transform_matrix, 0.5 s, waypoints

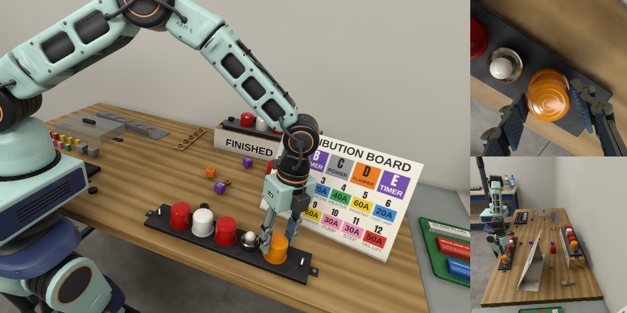R 199 -563 61, 0 1 -100, 75 -66 -1, 57. Base. Camera -302 -611 558, 82 29 -49, 37 -93 8
matrix: 0.659 0.752 -0.002 0.199 0.752 -0.659 0.009 -0.563 0.006 -0.007 -1.000 0.061; gripper: 0.057
base: 0.000 0.000 0.000

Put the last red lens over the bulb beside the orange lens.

matrix: 0.659 0.752 -0.002 0.200 0.752 -0.659 0.011 -0.563 0.007 -0.009 -1.000 0.075; gripper: 0.062
